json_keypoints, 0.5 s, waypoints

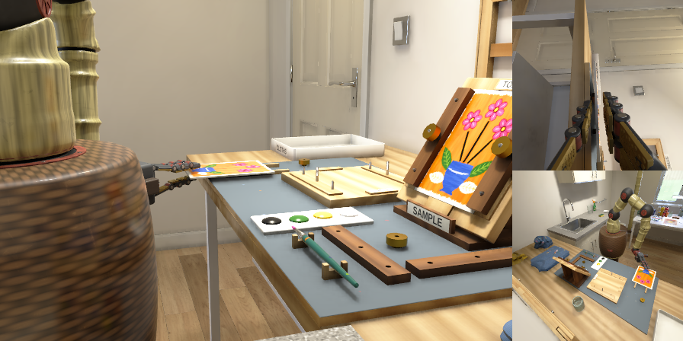R 446 375 25, 95 31 1, -1 -1 100, 18. Base. Camera -35 -666 270, 53 82 -21, 84 -54 -1
{"arm": {"points": [331.6, 337.9, 24.3, 445.9, 375.0, 6.5, 445.6, 374.7, 44.5]}, "base": [0.0, 0.0, 0.000]}

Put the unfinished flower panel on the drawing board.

{"arm": {"points": [338.6, 335.3, 24.4, 452.9, 372.2, 15.4, 452.8, 372.1, 35.4]}}
